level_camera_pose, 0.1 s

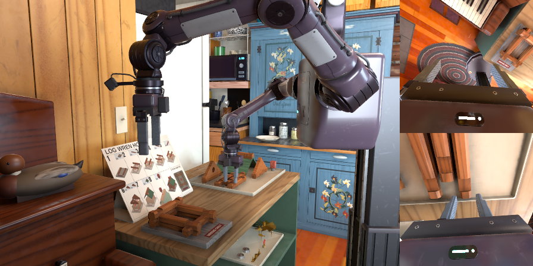R 144 444 1483, 0 100 0, 86 0 -50, 40. L -119 137 750, 0 100 0, 9 0 100, 110. Base. Camera 499, 0 14 99, 100 1 0
R536611621500600500586500450040 L470534438500600500509500600110 B500500500

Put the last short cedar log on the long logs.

R536615621500600500586500450040
